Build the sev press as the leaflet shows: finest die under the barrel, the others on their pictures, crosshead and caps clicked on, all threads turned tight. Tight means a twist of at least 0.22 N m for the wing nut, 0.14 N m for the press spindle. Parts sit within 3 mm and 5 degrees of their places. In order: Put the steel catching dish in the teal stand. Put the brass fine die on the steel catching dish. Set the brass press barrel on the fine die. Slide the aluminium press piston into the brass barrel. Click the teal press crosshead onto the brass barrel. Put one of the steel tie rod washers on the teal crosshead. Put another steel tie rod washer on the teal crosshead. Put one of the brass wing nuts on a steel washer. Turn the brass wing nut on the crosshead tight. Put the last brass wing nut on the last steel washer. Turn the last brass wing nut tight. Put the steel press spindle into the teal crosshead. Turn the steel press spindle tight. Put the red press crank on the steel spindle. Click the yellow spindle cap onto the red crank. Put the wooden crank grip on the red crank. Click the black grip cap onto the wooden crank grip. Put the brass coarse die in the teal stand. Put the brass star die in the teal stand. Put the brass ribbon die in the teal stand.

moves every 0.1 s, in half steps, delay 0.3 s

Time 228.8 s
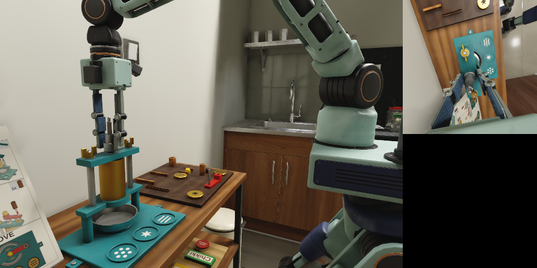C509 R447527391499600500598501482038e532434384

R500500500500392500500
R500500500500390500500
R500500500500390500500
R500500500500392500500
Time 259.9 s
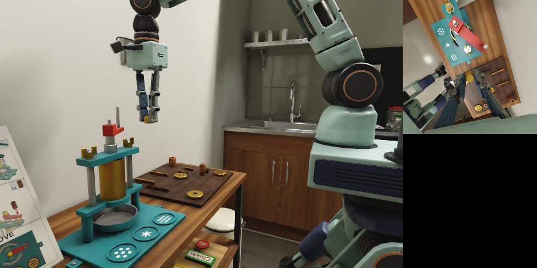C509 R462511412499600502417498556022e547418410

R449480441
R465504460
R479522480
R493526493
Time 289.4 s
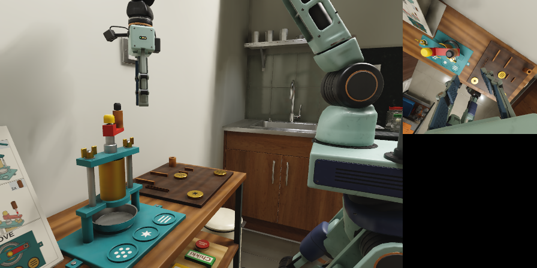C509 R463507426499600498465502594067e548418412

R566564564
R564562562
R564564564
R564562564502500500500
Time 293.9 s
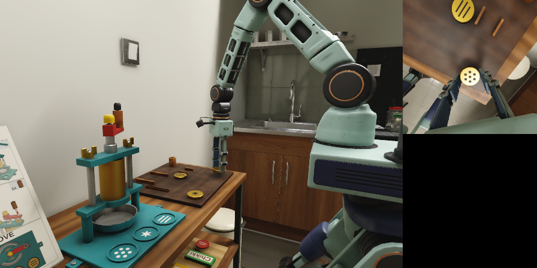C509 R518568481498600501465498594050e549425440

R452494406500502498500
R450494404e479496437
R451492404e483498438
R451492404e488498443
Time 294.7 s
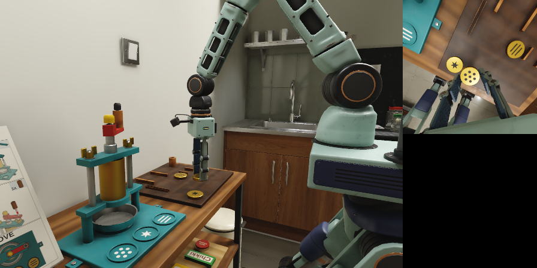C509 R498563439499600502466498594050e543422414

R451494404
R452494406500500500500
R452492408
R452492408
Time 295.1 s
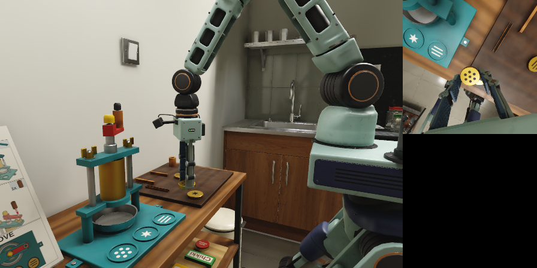C509 R488562418499600501467498594050e540423403

R454494407
R451494404498502500500
R451496404
R452502406e479532449
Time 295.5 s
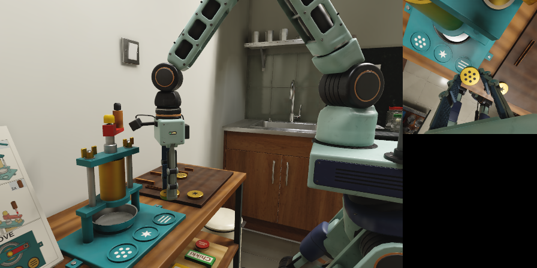C509 R478560398499600501467498594050e537427392

R453510410
R456522415
R463534428
R476540454
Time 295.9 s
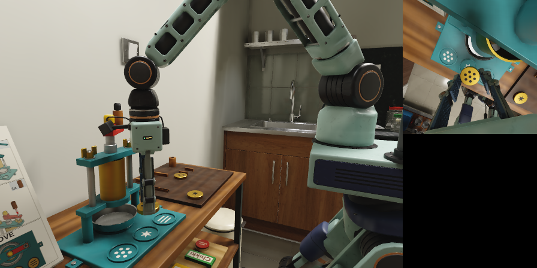C509 R468560377499600501468499595050e533434381

R487540478
R497530495
R500518500
R500508502
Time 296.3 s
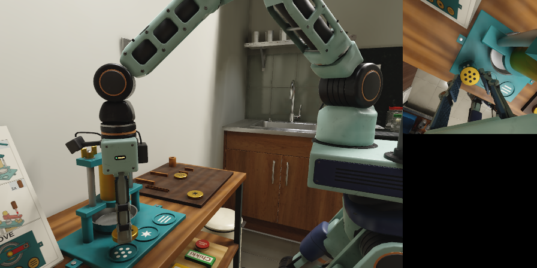C509 R461568363499600501468499595050e528443375

hold
hold
hold
R498500500500504500500
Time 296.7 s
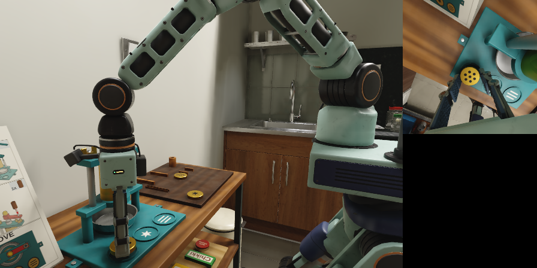C509 R461571363499600500468499595050e527444375

R498502502500510500500
R498506502500510500500
R500508500
R500510500
R500510500
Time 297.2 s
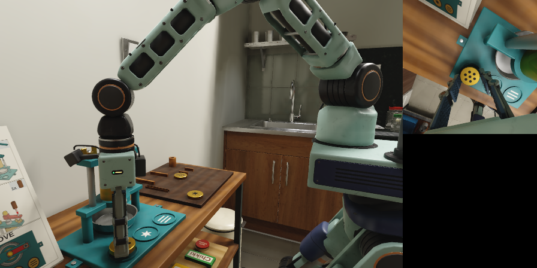C509 R460572363499600500472499596050e526445375

R500508500
R500502500
hold
hold
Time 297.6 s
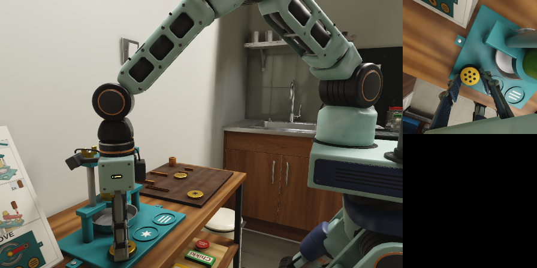C509 R460574363499600500473499596050e526446375

R500502500500500500510
hold
hold
hold
hold
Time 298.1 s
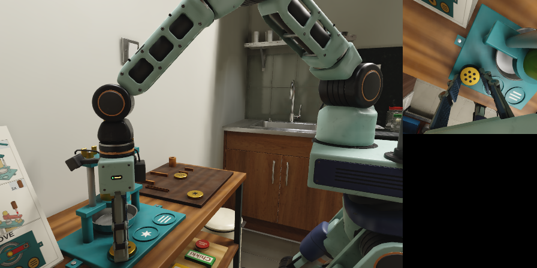C509 R460574363499600500473500596059e525446375

hold
R502484502
R507468507500500500506
R524462526
R541466549
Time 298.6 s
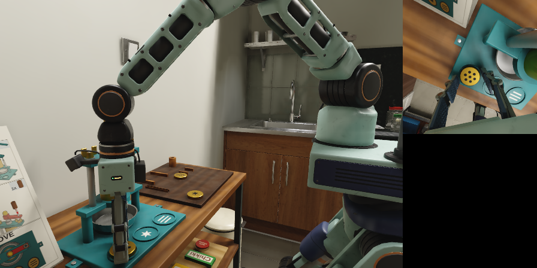C509 R461573363499600500473499596060e526445375

R557474568
R564486574
R565494578500502500500
R564496583e528464535
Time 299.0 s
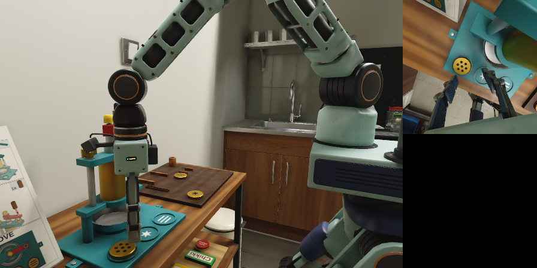C509 R469566373498600500473500596066e532435381

R561496587e524470536
R555498589e519476543
R548498592e516480550
R540498596
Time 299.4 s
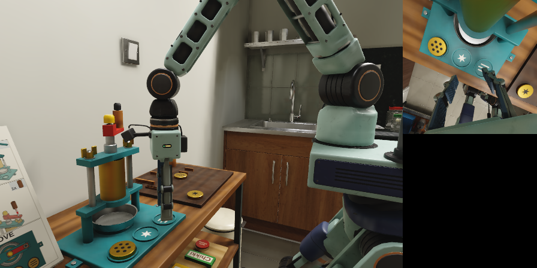C509 R482565391498600500474500596066e538426390

R534498597502502498500
R530498596
R527504590
R523512581
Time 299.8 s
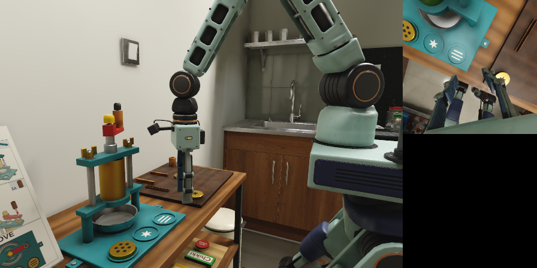C509 R491564412498600500474500597066e541423402

R516518560
R510522541
R506520519
R502516508
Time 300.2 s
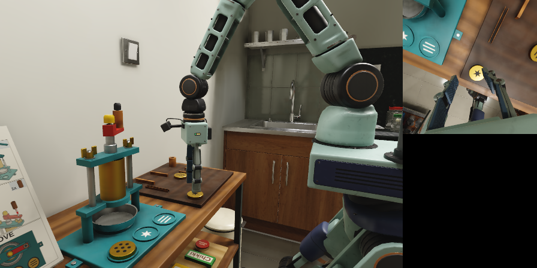C509 R496567430499600500475500597066e540423412

hold
R500502500
hold
hold
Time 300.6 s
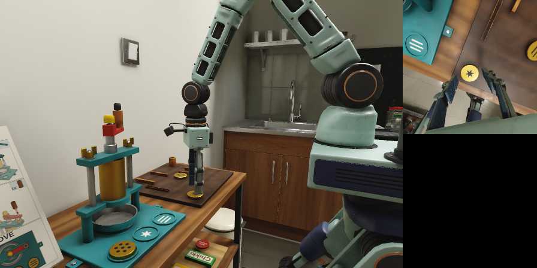C509 R496570433499600501475499597066e538425414

R500512500
R500524498
R500524498
R500516500
hold
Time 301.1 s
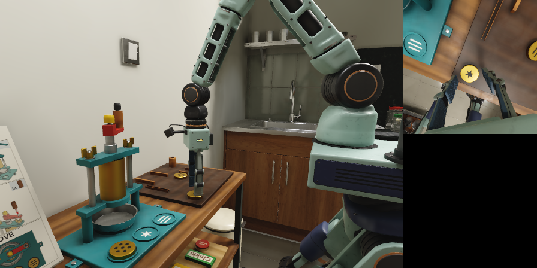C509 R497572433499600501475499597066e536426414

hold
hold
R500500500498500500460
R500500500498500500460
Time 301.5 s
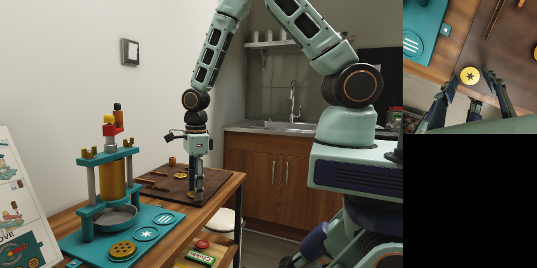C509 R496574433499600501475499597066e535428415

R500500500500500500460
R500500500500500500460
R500500500500500500460
R500500500500500500490
R500500500500500500490
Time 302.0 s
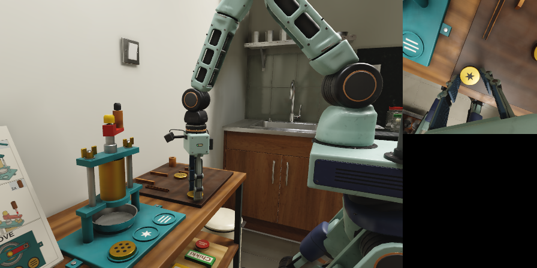C509 R497574433499600500475499597051e535427415

R500500500500500500490
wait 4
R497484496
R493468487
R480460461
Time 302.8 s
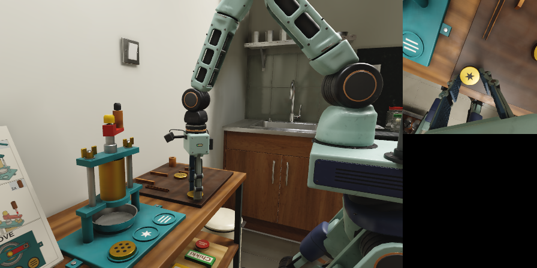C509 R497574433499600500475500597050e535427415

R464466436
R452474416502502500500
R450484408
R450490406e488512441
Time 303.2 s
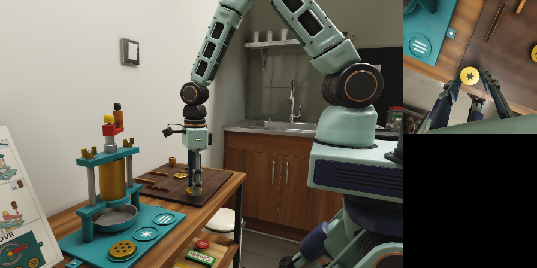C509 R494568427499600500475500597050e539424409

R448492405498502500500e486516442
R445494403
R448498407
R451504410500502502500
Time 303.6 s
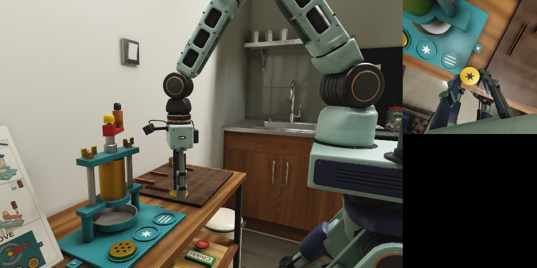C509 R483565406499600501476499597050e537426396

R457512421
R470524445
R484532473
R494528489
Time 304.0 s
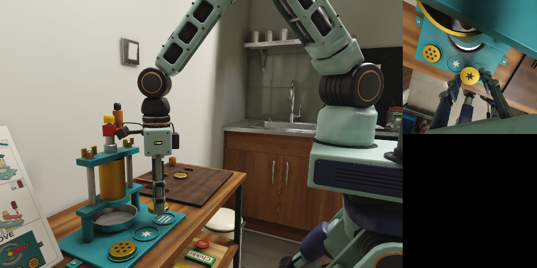C509 R472565386499600501477499597050e533433385

R497516496
R500508500498500500500
hold
hold
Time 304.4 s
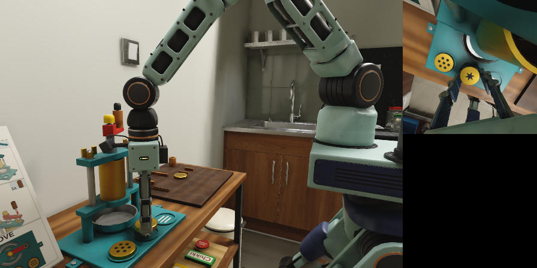C509 R469571380499600501477499597050e529437383

hold
R500500500
R500504502
R500508502
R500510500
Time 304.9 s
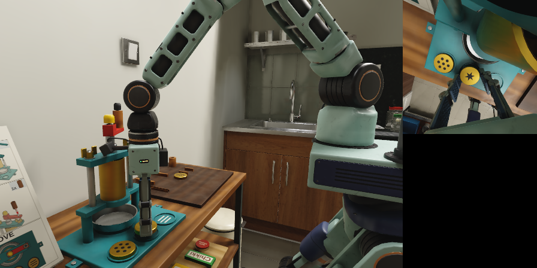C509 R469571380499600500477500597050e529437383

R500510500
R500510500
hold
R502502500
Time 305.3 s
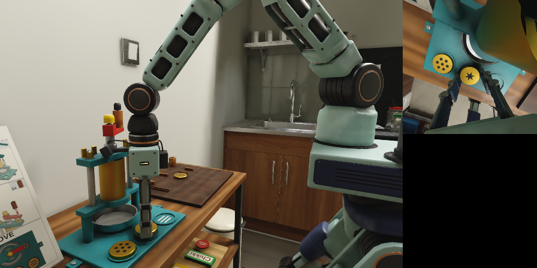C509 R469573380499600500477500597050e528438383

hold
hold
hold
R500502500500500500510
